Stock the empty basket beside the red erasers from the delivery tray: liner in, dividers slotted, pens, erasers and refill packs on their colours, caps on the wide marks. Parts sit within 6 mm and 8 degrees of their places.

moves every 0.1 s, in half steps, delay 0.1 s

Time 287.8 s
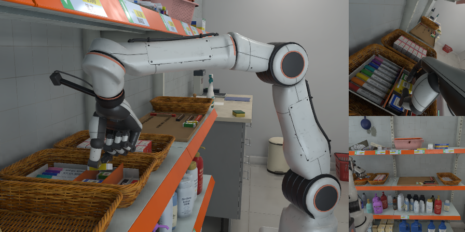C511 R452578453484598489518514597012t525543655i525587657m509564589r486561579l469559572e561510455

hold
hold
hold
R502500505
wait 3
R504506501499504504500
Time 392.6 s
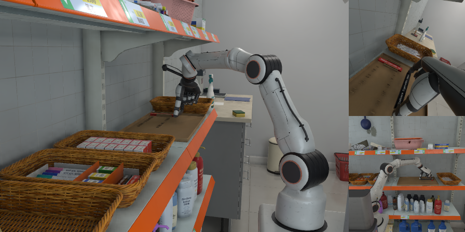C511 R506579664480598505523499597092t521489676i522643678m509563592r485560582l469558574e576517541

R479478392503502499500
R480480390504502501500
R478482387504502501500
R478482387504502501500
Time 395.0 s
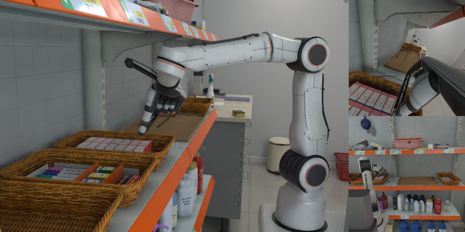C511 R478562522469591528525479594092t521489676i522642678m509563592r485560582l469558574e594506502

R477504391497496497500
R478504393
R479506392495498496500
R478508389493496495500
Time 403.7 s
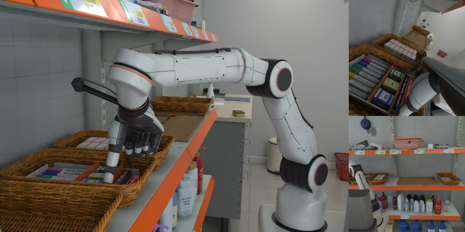C511 R464576451480598506519498598099t521484675i521647677m509562605r486557594l470555585e560521474

R501462503520502497500t500508502i500497501
R504472534520504497500t500513501i500491501
R510478570517506500500t500515501i500488501
R516480598512506502500t500512500i500488500
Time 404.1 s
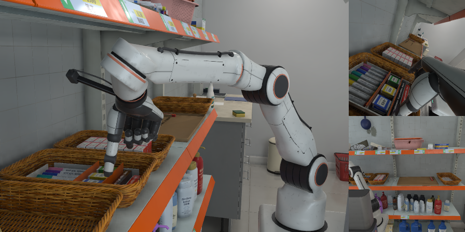C511 R465568453482597519520485597089t521491677i521642678m509562605r486557594l470555585e557524471

R519482608509506504500t500512500i500489500
R520484612509508504500t500513500i500488500
R520486610509508504500t500512500i500489500
R520488610507506503500t500511500i500489500
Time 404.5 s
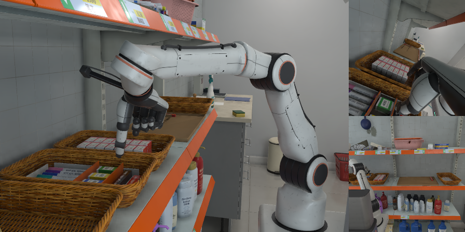C511 R468564476480594526524479595064t521508677i522626678m509562605r486557594l470555585e565516482

R520488612507504505500t501509497i500488494
R520488610507504505500t500509492i500488488
R522490613507504505500t500510485i501488481
R521494615506504502500t500507487i502490485
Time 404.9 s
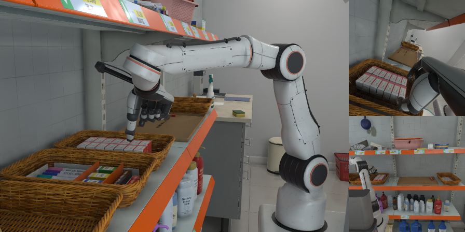C511 R471562499478593531528476593042t522522673i522608672m509562605r486557594l470555585e575510492

R521494615506502502500t501503491i502490491
R523496614t502506492i502490498
R524496612503502503500t502511494i501494500
R522498611t501511496i500495500
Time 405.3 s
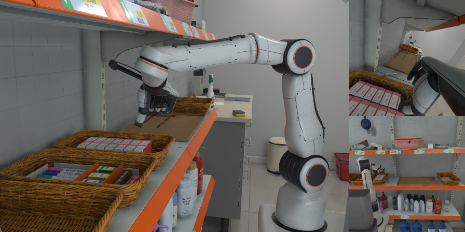C511 R475561524477592533529474592026t523531658i524595657m509562605r486557594l470555585e585507499

R521498615t501507499
R522500611
R524502612501500498500
R523502614499500497500t500501500i500499500
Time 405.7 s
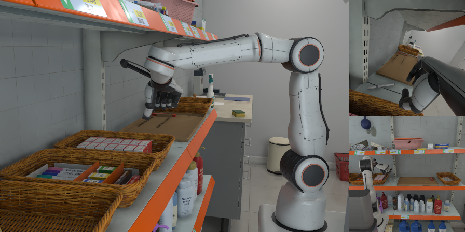C511 R479561548476591533530475592013t524541655i524591657m509561605r486557594l470555585e592506503

R524504612499500497500t500502500
R522508611498500499500t499497500
R524510612498498499500t500500499i501496499m500500498r500500498l501500499
R524512612497498497500t500501500i500499500m500501500r500499500l501500500
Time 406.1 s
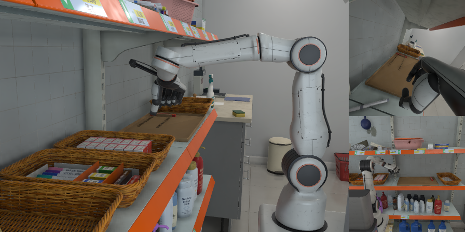C511 R483563572478593530528477593012t524542655i525590657m509561605r486557594l470555585e595505505

R523512609499498497500t500503499i500498499m500501500r500500499l500500499
R524514612498498499500t500502500i499501500m500500502r500500501l500500501
R525514610498498499500i500501500m500500501
R525514610498498499500
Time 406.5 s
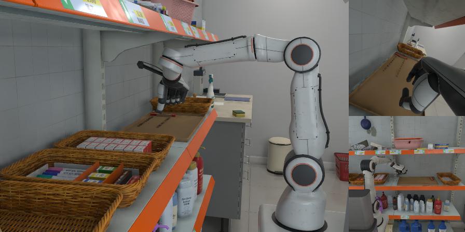C511 R488567596479594525526480595010t524544654i525589656m509562605r486557593l470555584e593506507

R523514609498498499500
R523516614496498500500
R522516613496496500500
R520516612496496500500
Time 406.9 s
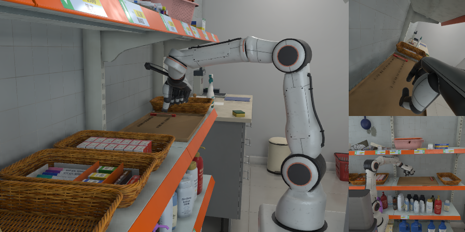C511 R492570619480596520523484596011t524544654i525590657m509562605r486557594l470555585e587507514

R520516610494496500500
R520518612494498498500
R520520612494498498500
R518520611496498499500
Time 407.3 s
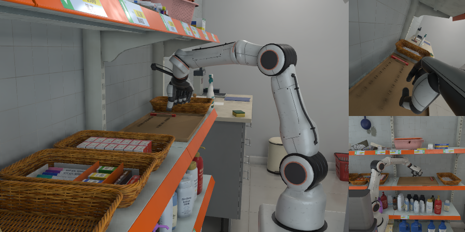C511 R496574643481597514520490597011t524544654i525590657m509562605r486557594l470555585e579511527

R518520611499498497500
R516520611501500496500
R514522610504502495500
R512522603506504496500
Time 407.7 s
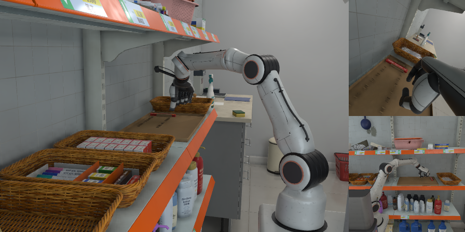C511 R499579667484598509519494598011t524544654i525590657m509562605r486557594l470555585e571520544

R510520592508504495500
R510516574510504495500
R507512554510504497500
R504506534507504498500
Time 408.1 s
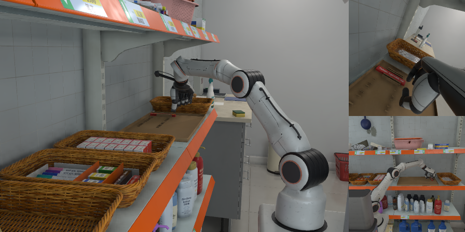C511 R502584687488599513520490597011t524544654i525590657m509562605r486557594l470555585e565534559

R502500518
R502498507504502500500
hold
hold
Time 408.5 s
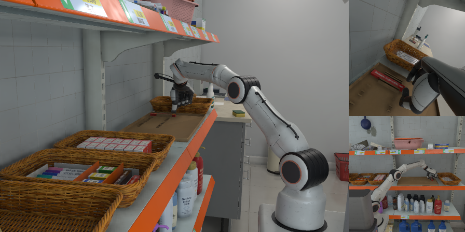C511 R503586692490598516522487597011t524544654i525590657m509562605r486557594l470555585e563539562

R501498498
hold
hold
hold
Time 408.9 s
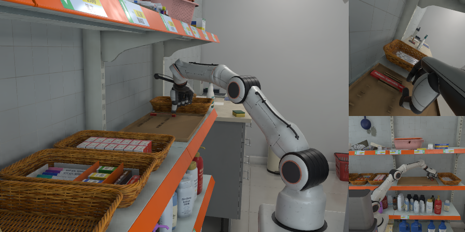C511 R502586692490598516522486597011t524544654i525590657m509562605r486557594l470555585e563539562

hold
hold
R501496496
R500494494
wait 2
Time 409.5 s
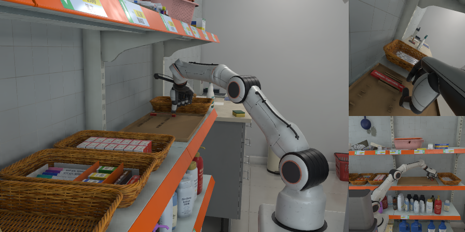C511 R502585692490598517522486596011t524544654i525590657m509562605r486557594l470555585e563538562

hold
R501500496
R501504496
R501506496
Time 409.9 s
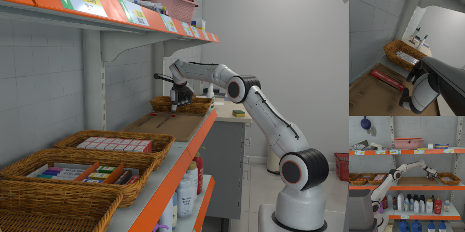C511 R502586692490598516522486597011t524544654i525590657m509562605r486557594l470555585e563538562

R503508497
R503508497
R501508496500498500500
R501508496
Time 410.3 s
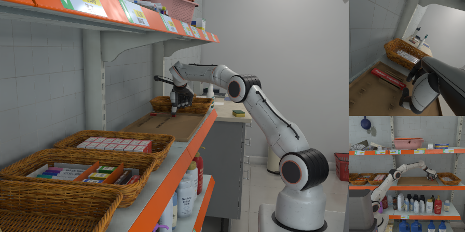C511 R502588692490598516522486597011t524544654i525590657m509562605r486557594l470555585e564538562

R501508496
R501510496
R501508496
R503504499
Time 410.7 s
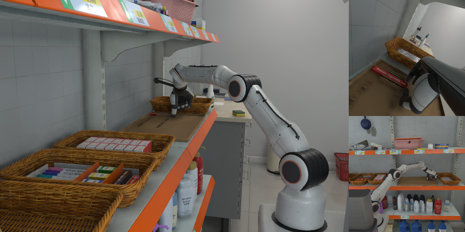C511 R502591691490598516521486597011t524544654i525590657m509562605r486557594l470555585e564537561

R503500499
hold
Rt500502500i500497500
Rt500505500i500495500
Ri500495500
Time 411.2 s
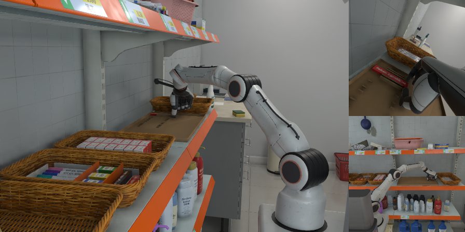C511 R502591692490598516521486597010t524544654i525589657m509562605r486557594l470555585e564537561

Ri501495500
Rt500502500i501495500
Rt500499500i500498499m500500499r500500499l500500499
R501498496t500502498i500497497m500500496r500500496l501501497
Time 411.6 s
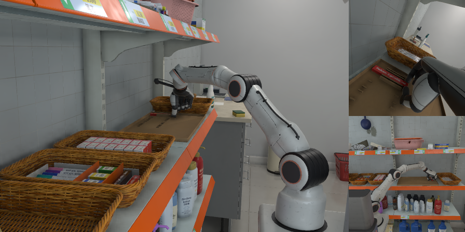C511 R502591692490598516521486597004t524548655i526584658m509562605r486557594l470555585e564537561

Rm500499495l501501496
Rt501504499i501496499m500500495r500500496l501501496
Rm500500495r500500496l501501496
Rm500500496r500500496
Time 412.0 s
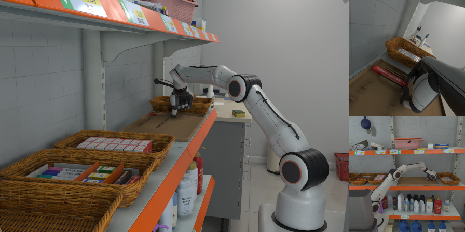C511 R502591692490598516522486597004t525548654i526584656m509562599r486557589l470556580e564537561

Rm500500496r500501496l500501497
Rt500504498m500501496r500501496l500501497
hold
R508500495m500501498r499502498
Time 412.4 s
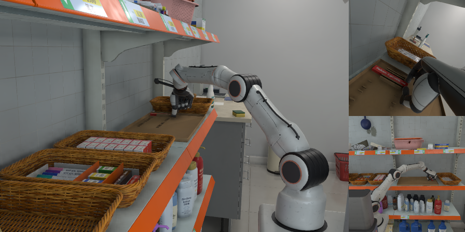C511 R502591692490598516522486597004t525548655i526584657m509562594r486558584l470558576e564537561

R515500493
R520498493
R522498493
R521498495
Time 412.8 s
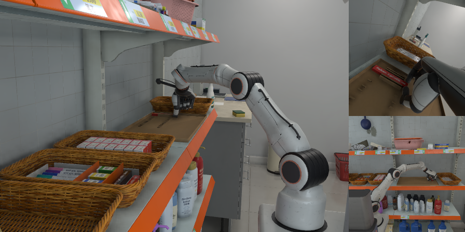C511 R505591691490598516521486597004t525548655i526584657m509563593r486559583l470558575e565535560

R517498494t500503499i500498499
R510500495t500501500i500499500
Rt500499500i500501500l500500501
Rt500498500l500500501
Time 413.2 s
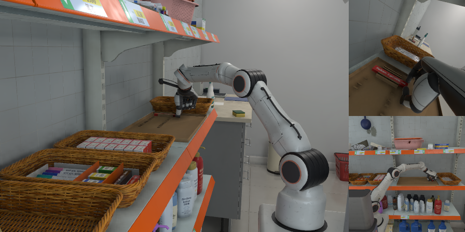C511 R507591690489598516521486597004t525548655i526584656m509563593r486559583l469558575e567532559

Rt500497500i500502500l501500500
Rt500497500i500503500l501500499
Rt500496500i499506500m500500502r500499502l501499501
Rt500498500m500499507r500497504l501498504
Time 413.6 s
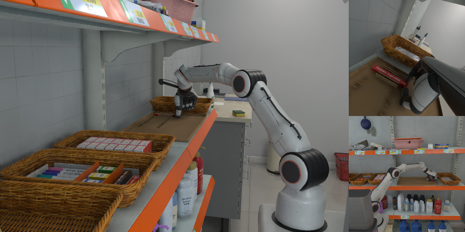C511 R508592690490598516522486597009t524545655i526587656m509563593r486559583l469558576e567533559

Rm500500508r500497505l501498505
Rm500500508r500498505l501499506
Rm500500506r500500503
Rm500500503r500500503
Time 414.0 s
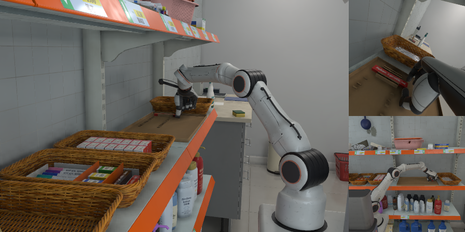C511 R508592690490598516521486597013t524543655i525591657m509562602r486556590l470556582e567533559

Rm500500502r500500503l500500502
R503496497
Rr500501502
R501492496t500497500i500503500
R501476496t499491500i499508500
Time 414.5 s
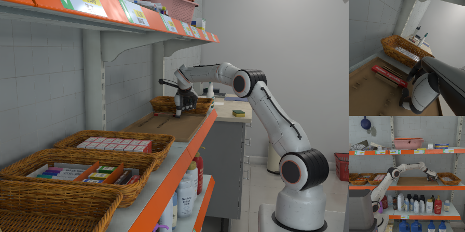C511 R508592690490598516521486597012t524543655i525591657m509562605r486556593l469556585e567532559

R498458493499496502500t497486506i497513506
R495454479499484504500t495485514i497515516
R492462465497472503500t498486519i498516520
R488466457497466503500t502483515i500514513
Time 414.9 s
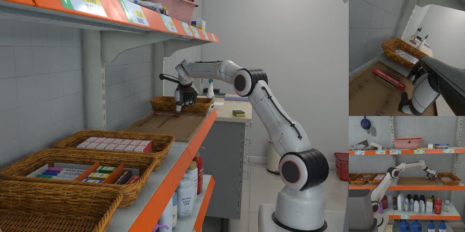C511 R507585689488598515517487598034t522529662i522605665m509562605r486557594l470556585e569530557

R485470454496464505500t502483508i500515505
R484470451497462507500t500484502i500516501
R483470449497462507500t500483500i500517500
R485472449497462507500t501482499i500513500
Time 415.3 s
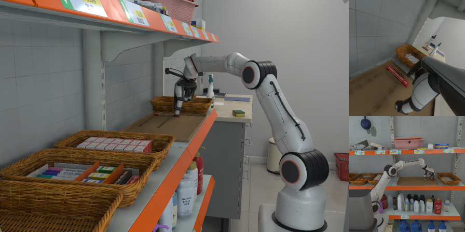C511 R503579679482598509491489599066t522508677i521627679m509562605r486557594l470556585e575523551

R483474449497460507500t500482498i500513498
R481472448499462508500i500511498
R480476450500462506500
R480480450500462506500
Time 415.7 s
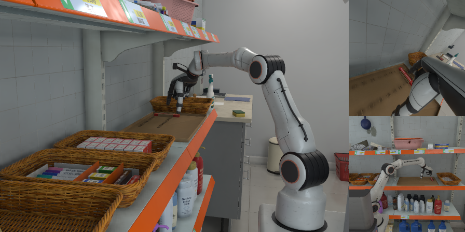C511 R499573668476597503464488593097t522486675i521645677m509562605r486557594l470556585e579519546

R481484454500466506500
R486488465500474504500
R490492475500482504500
hold
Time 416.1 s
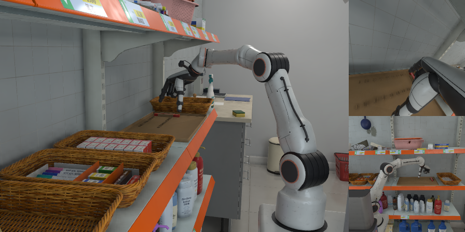C511 R495569659474596498443486581100t522485675i521649676m509562605r486557594l470556585e581517544

R500496494
hold
R501498498
hold
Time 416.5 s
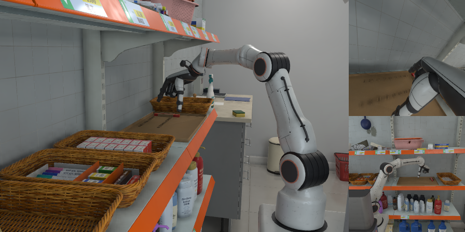C511 R494569658472596497441485579100t522485675i521649676m509562605r486557594l470556585e582517543

R501498498500498500500
hold
hold
B500499500
B500492500
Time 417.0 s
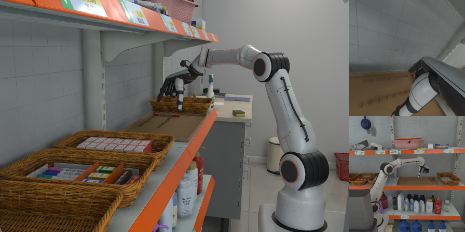C511 R494569658472596497440485579100t522485675i521649676m509562605r486557594l470556585e582517544

B500480500
B500467500
B500456500
B499447500
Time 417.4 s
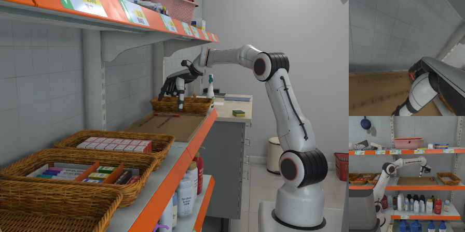C511 R496569665472596498440485579100t522485675i521649676m509562605r486557594l470556585e584517551

B499441500
R503498499 B499437500
B500437500
B500440500
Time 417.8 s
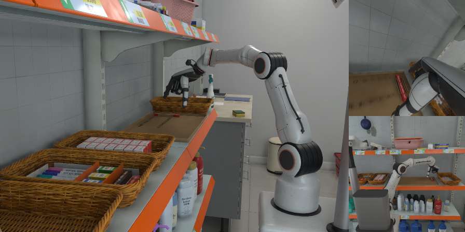C511 R502569689472596497440485579100t522485675i521649676m509562605r486557594l470556585e590517575

B500446500
B499456499
B500468499
B500479500
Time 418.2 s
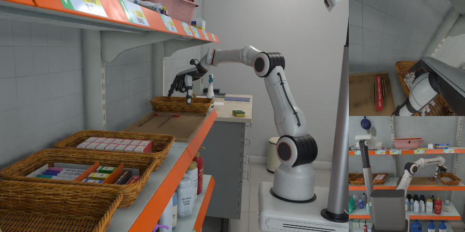C511 R508569712472596497440486579100t522485675i521649676m509562605r486557594l470556585e596517598

hold
hold
hold
hold
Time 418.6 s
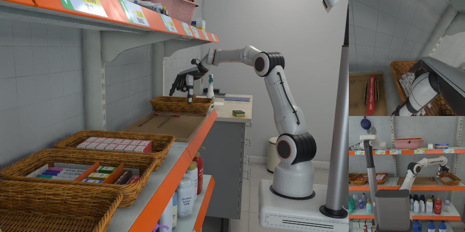C511 R510569717472596497440485579100t522485675i521649676m509562605r486557594l470556585e597517603

R502498501
hold
hold
R501498496
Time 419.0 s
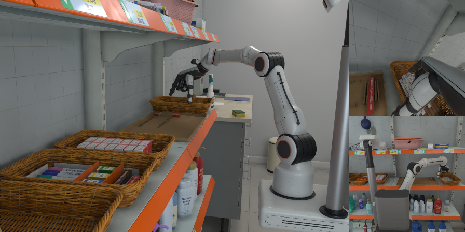C511 R510569717472596497440485579100t522485675i521649676m509562605r486557594l470556585e597517603

hold
R500498496
R493498489500492500500
R486498480503484499500
R477500470503476497500
R471502459504468495500
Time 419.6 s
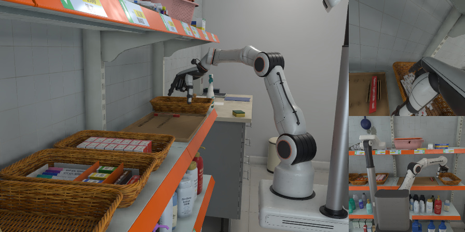C511 R508569715473596496435485575100t522485675i521649676m509562605r486557594l470556585e597517603

R468508456504464495500
R466512455502462494500
R465520457499462491500
R466526459498464489500
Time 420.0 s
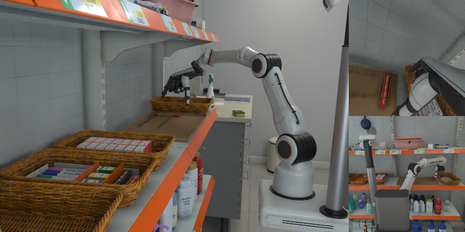C511 R501571706479597493418486555100t522485675i521649676m509562605r486557594l470556585e594519605

R465530461498464489500
R468532465498466489500
R478526474497474490500
R484520481497482492500
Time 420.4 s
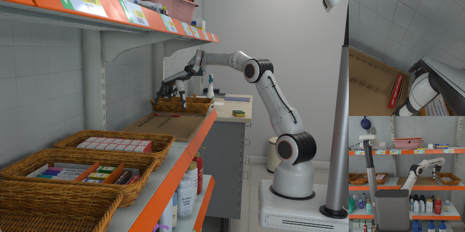C511 R494577698490599489405494532099t522485675i521649676m509562605r486557594l470556585e588525611

R490512486498490495500
R495506490499494497500
R498500493
hold
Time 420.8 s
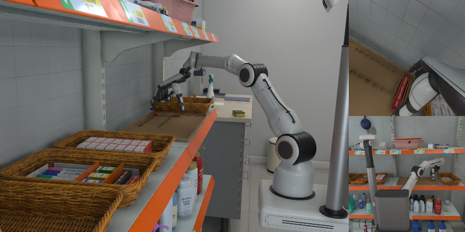C511 R492581695496599487402499522099t522485675i521649676m509562605r486557594l470556585e584529614

hold
hold
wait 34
R510488502
R519480507501502498500
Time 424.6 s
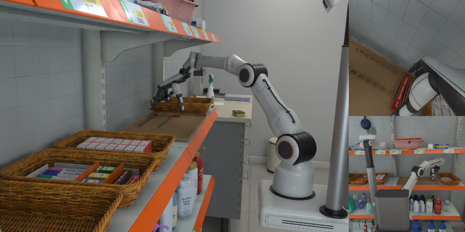C511 R492581695496599486402499522099t522485675i521649676m509562605r486557594l470556585e584529614

R521488508
R517504506500502500500
R513512505
R509506504
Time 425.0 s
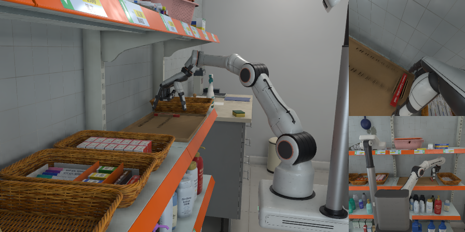C511 R495580696496599487403499523099t522485675i521649676m509562605r486557594l470556585e585529615

hold
hold
hold
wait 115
R497488492
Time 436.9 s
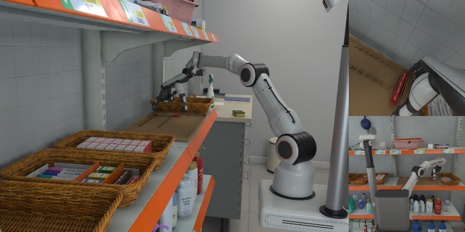C511 R496581697496599487403499523099t522485675i521649676m509562605r486557594l470556585e585529615

R490482488
R486488486
R489504489
R493510491
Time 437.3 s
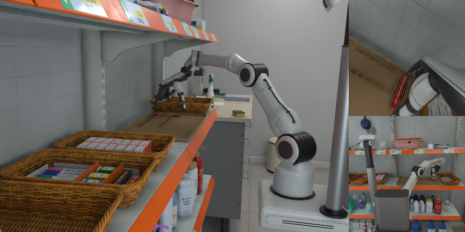C511 R493579695496599487403499523099t522485675i521649676m509562605r486557594l470556585e585529614

R498506495
R500500496
hold
hold
hold
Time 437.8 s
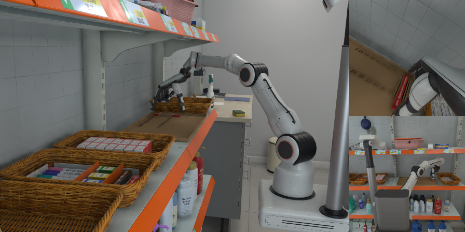C511 R492581695496599487403499523099t522485675i521649676m509562605r486557594l470556585e584528614

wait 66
R503498499
R503504499
R501508498
R501510496
R501508496
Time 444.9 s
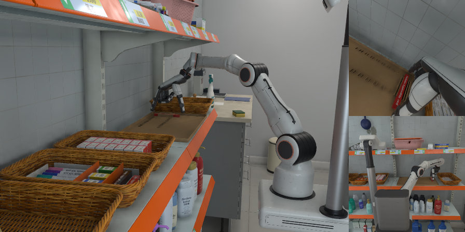C511 R492583695496599487403499523099t522485675i521649676m509562605r486557594l470556585e584528614

R503508499
R503508499
R503510499
R501508496
